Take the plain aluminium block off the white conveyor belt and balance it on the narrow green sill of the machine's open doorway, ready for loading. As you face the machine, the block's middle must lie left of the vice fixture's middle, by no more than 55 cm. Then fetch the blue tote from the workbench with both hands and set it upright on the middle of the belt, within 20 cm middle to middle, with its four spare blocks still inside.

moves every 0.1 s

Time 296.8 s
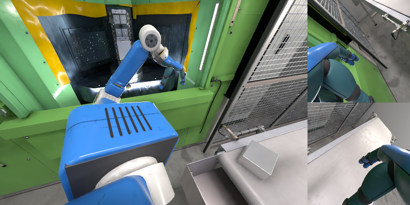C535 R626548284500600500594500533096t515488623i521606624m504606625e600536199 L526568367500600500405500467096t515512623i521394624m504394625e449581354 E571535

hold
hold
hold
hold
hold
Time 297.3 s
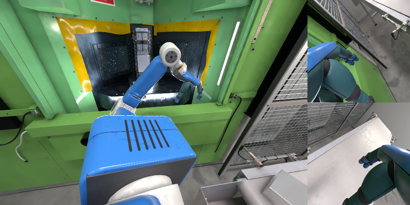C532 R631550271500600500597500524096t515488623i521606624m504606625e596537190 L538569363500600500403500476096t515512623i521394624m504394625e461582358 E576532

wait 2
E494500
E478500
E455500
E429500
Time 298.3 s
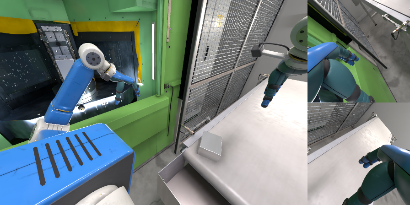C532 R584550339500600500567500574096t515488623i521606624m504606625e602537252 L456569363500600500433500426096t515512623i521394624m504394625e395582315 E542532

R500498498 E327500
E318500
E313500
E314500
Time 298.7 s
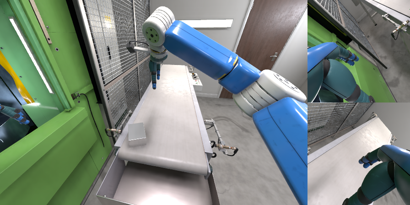C532 R485550369500600500498500600096t515488623i521606624m504606625e558537317 L376569299500600500502500400096t515512623i521394624m504394625e364582221 E499532

E318500
E328500
E342500
E360500
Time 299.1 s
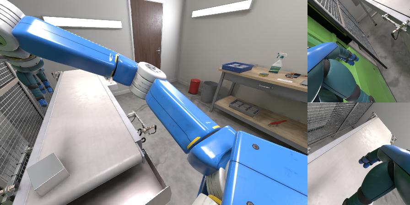C532 R397550327500600500433500574096t515488623i521606624m504606625e485537335 L360569202500600500567500426096t515512623i521394624m504394625e402582136 E458532

E382500
E407500
E433500
E461500
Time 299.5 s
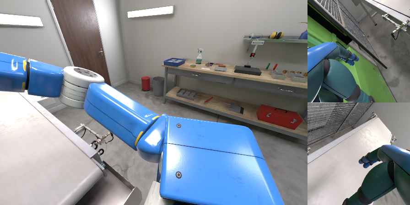C532 R368550281500600500410500543096t515488623i521606624m504606625e446537323 L381569152500600500590500457096t515512623i521394624m504394625e445582107 E435532

hold
hold
hold
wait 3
E502500
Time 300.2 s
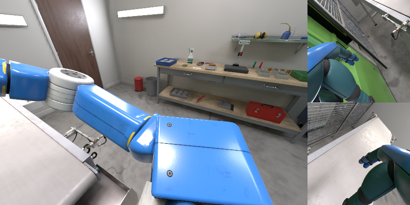C532 R366550276500600500408500539096t515488623i521606624m504606625e442537321 L384569147500600500592500461096t515512623i521394624m504394625e450582105 E433532

E516502
E542507
E576513
E609519
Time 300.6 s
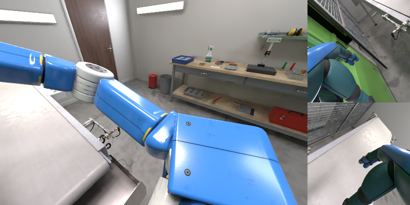C533 R376549299500600500417500555096t515488623i521606624m504606625e460536329 L371569169500600500583500445096t515512623i521394624m504394625e428581116 E444533

E635523
E650526
E652526
E642524
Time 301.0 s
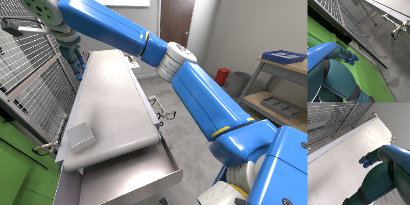C539 R437547356500600500463500593096t515488623i521606624m504606625e523534333 L359566252500600500537500407096t515512623i521394624m504394625e376579175 E478539

E620521
E587515
hold
hold
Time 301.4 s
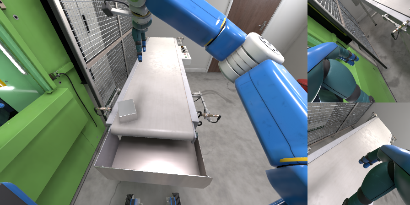C543 R486546369500600500498500600096t515488623i521606624m504606625e558533318 L376565300500600500502500400096t515512623i521394624m504394625e364578223 E499543

hold
hold
hold
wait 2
R499504497500504500500
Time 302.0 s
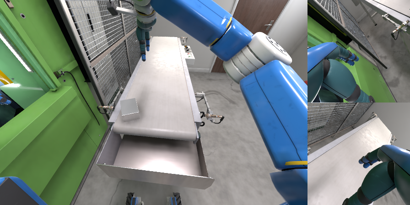C543 R488546369500600500500500600096t515488623i521606624m504606625e559533317 L377565301500600500500500400096t515512623i521394624m504394625e364578225 E500543

R496509495500508500500
R493516492500513500500e489500501
R491520491501516500500e490495499
R490523490501518500500e486493499
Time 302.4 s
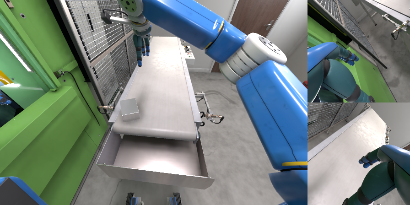C543 R485552367500600500516500599096t515488623i521606624m504606625e556533317 L377565301500600500500500400096t515512623i521394624m504394625e364578225 E500543

R489524489500519500500e483493498
R489524489500520500500e480494498
R490524490500520500500e478495498
R489524490500519500500e476496498
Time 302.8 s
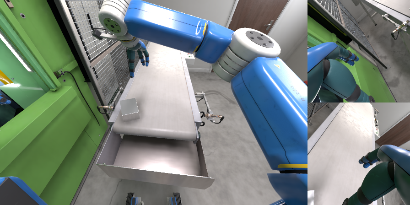C543 R481562364500600500541500591096t515488623i521606624m504606625e550530316 L377565301500600500500500400096t515512623i521394624m504394625e364578225 E500543

R490524489500519500500e476496497
R490524489500519500500e475497496
R490524490500519501500e474498496
R489524490500519500500e472500495
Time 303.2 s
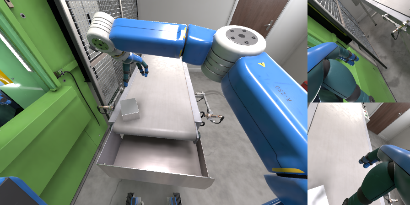C543 R476572360500600500564500577096t515488623i521606624m504606625e540529315 L377565301500600500500500400096t515512623i521394624m504394625e364578225 E500543

R489524489500519500500e471501494
R489525489500519500500e470505494 L501499499
R490524489500519500500e470505493
R490524490500519500500e470506492
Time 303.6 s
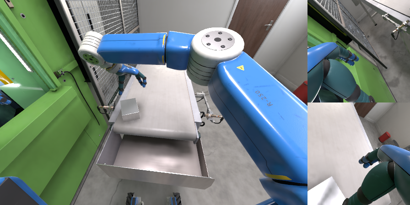C543 R472583356500600500582500557096t515488623i521606624m504606625e529530313 L377565302500600500500500400096t515512623i521394624m504394625e364578225 E500543

R490524490500519500500e470508491
R490523490501518500500e470510491
R491521490501517500500e473510490
R493516492500513501500e479509492
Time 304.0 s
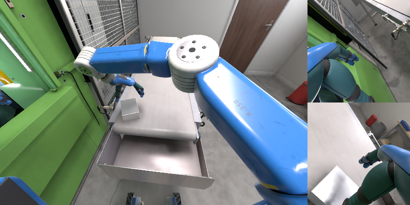C543 R467593353500600500594499535096t515488623i521606624m504606625e519533309 L377565302500600500500500400096t515512623i521394624m504394625e365578225 E500543

R495510494500509501500e482507494
R498504497500505500500e490505495
Re494502496
hold
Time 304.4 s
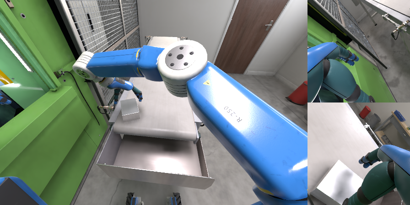C543 R466596351500600500597500526096t515488623i521606624m504606625e515535308 L377565302500600500500500400096t515512623i521394624m504394625e365578225 E500543

hold
hold
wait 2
R503497498
hold
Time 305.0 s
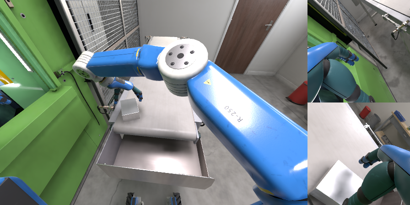C543 R466595351500600500596500526096t515488623i521606624m504606625e515534308 L377565302500600500500500400096t515512623i521394624m504394625e365578225 E500543

hold
hold
R503506497500498501500e501499501
R505514496500497501500e502499502
R505519497e501502501
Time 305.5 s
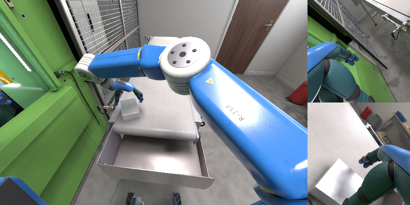C543 R467598351500600500596500528096t515488623i521606624m504606625e517533308 L377565302500600500500500400096t515512623i521394624m504394625e365578225 E500543

R503519498
R501518499
R501516499
R502509499
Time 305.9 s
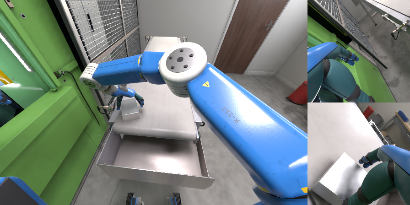C543 R467606351499600500596501529096t515488623i521606624m504606625e516537309 L377565302500600500500500400096t515512623i521394624m504394625e365578225 E500543

R502503498
hold
hold
hold
Rt500505501i500495501m500495500
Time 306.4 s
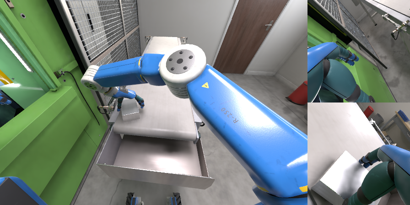C543 R467607350499600500596501529096t515488623i521606624m504606625e516537309 L377565302500600500500500400096t515512623i521394624m504394625e364578225 E500543

hold
Rt500505501i500493501m500495500
Rt500506500i500495500m500495500
Rt500506500i500495500m500495500
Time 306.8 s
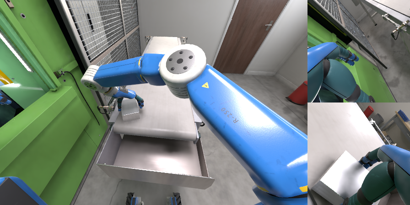C543 R467607350499600500596501529089t515494624i521597626m504600625e516537309 L377565302500600500500500400096t515512623i521394624m504394625e364578225 E500543

Rt499500500i500496500m500495500
Rt500498500i500496500m500495500
Ri500496500m500495500
Ri500496500m500495500
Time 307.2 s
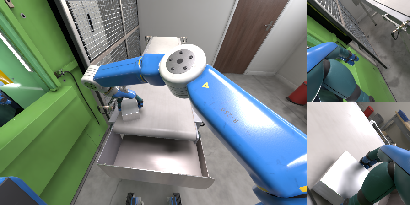C543 R467607351500600500596500529084t515494624i521592626m504593625e516537309 L377565302500600500500500400096t515512623i521394624m504394625e365578225 E500543

R501499499i500496500m500495500
Ri500501500m500495500
Rt500507501i500498500m500499500
Rt500519502i500490500m500496499
Rt501529501i500482499m500492499
Rt501532500i500480499m500489499
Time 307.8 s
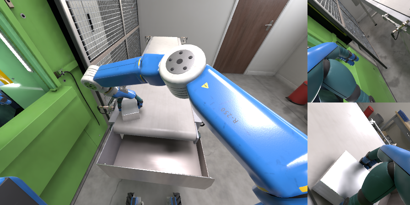C543 R467607351500600500596500529077t515497624i521590625m504590625e516537309 L377565302500600500500500400096t515512623i521394624m504394625e365578225 E500543

Rt501532500i499479499m500488499
hold
Rm500488499
hold
R501496499 L502498500
R501484499 L507498503501499497500e499496495
R502471499500499500500 L514499507502498494500e499492492
R505460499501495500500 L522499510503497491500e499495495
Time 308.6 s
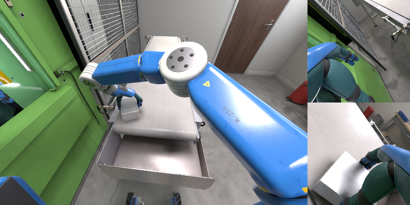C543 R467603350500600499596500529077t515498625i521590625m504590625e517535308 L380565303504600501501501400096t515512623i521394624m504394625e364575222 E500543

R510456498501490500500 L528498511504497489500
R513466498501484500500 L532499514504497486500
R515478499500481500500 L534499517504496485500
R515487499500479500500e525482503 L534500518505496485500
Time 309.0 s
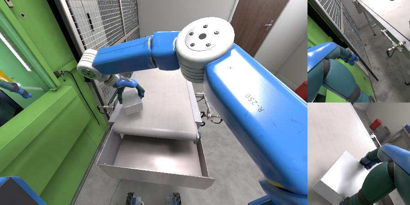C543 R471592351500600500588500547077t515498625i521590625m504590625e525525309 L392565310521598506507504400096t515512623i521394624m504394625e364575225 E500543

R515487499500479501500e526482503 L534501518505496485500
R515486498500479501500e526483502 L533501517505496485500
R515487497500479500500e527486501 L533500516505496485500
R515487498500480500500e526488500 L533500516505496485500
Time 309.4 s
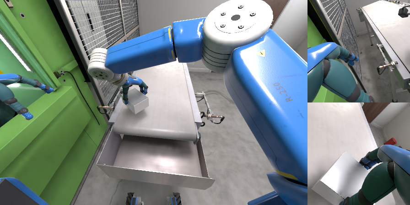C543 R476590351500600500571500571077t515498625i521590625m504590625e537519310 L405566318540591513514508401096t515512623i521394624m504394625e364578228 E500543

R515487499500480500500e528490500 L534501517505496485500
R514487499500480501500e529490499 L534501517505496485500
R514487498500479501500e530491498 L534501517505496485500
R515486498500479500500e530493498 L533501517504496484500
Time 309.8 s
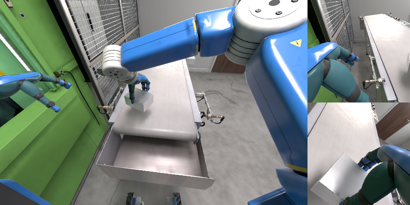C543 R481586351499600500548500588062t515507626i520581625m504585625e549515309 L419567326557580521521511403096t515512623i521394624m504394625e364580231 E500543

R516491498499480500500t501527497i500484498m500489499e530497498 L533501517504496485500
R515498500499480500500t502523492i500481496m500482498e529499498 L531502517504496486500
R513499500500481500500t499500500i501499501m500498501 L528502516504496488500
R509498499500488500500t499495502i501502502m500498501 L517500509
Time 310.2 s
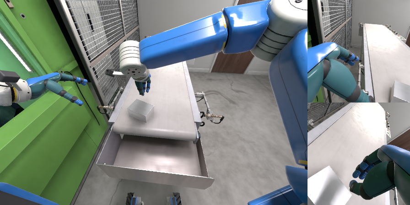C543 R487584351500600500522500598011t517538621i520560623m504568624e561513309 L431568334570566528528511405096t515512623i521394624m504394625e365582237 E500543

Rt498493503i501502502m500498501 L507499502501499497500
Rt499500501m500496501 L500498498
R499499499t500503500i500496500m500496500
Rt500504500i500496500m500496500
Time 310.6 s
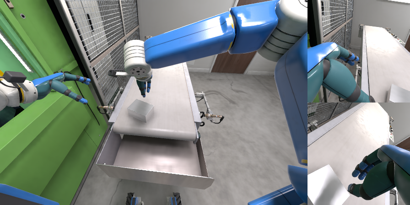C543 R487584351500600500518500598018t515532624i521562625m504567625e563513309 L433568335571564529529511405096t515512623i521394624m504394625e365583238 E500543

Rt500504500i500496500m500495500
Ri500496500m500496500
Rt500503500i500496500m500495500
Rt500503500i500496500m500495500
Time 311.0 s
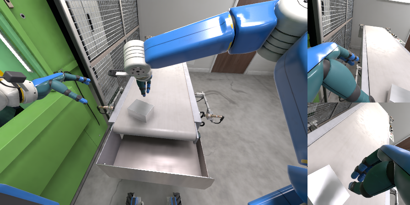C543 R487584351500600500518500598008t515536624i521557625m504562625e562513308 L433568335571564529529511405096t515512623i521394624m504394625e365583238 E500543

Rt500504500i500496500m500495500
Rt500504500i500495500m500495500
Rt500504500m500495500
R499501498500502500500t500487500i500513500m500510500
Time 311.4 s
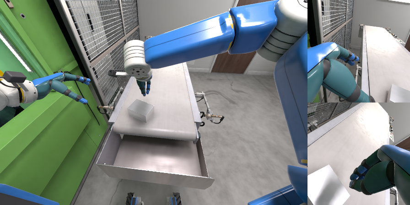C543 R487584351500600500518500598000t515540624i521552626m504555625e563513308 L433568335571564529529511405096t515512623i521394624m504394625e365583238 E500543

R496506496500507500500t500478501i501523501m500523500
R492513494500512500500t500467500i500533500m500529500
R488518492500517500500t500462499i499537500m500530501
R487519492500518500500t500469498i499531498m500529500
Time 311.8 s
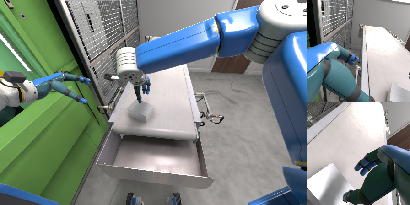C543 R484589350500600500533500595065t515507625i522588627m504586626e555515310 L433568335571564529529511405096t515512623i521394624m504394625e365583238 E500543

R489515493500515500500m500520499
R493510495501511500500t500492498m500511499
R498504497
hold
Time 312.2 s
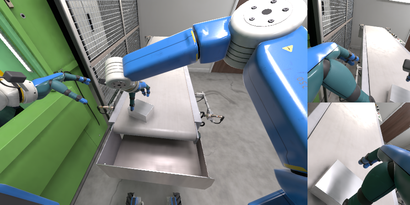C543 R481594348500600500547500588096t515488623i521604625m504606626e547518312 L433568335571564529529511405096t515512623i521394624m504394625e365583238 E500543

hold
hold
hold
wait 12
R501500499
